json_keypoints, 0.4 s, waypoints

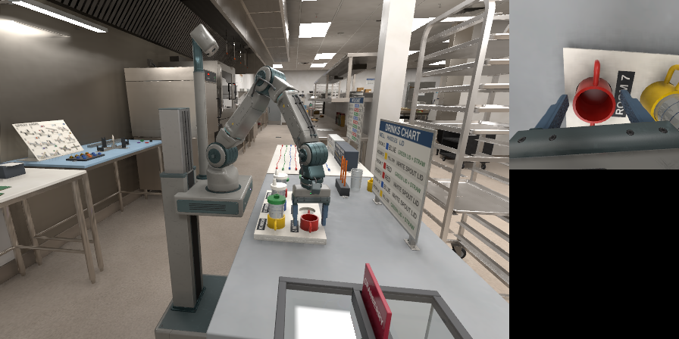R 425 -333 39, 0 0 -100, -99 -12 0, 81. Base. Camera 340 -1120 422, -11 96 -26, 99 12 0
{"arm": {"points": [425.2, -333.2, 159.0, 475.1, -326.6, 38.9, 374.4, -339.0, 39.2]}, "base": [0.0, 0.0, 0.000]}

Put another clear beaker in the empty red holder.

{"arm": {"points": [428.3, -328.1, 191.0, 478.3, -321.6, 70.9, 377.6, -334.0, 71.1]}}
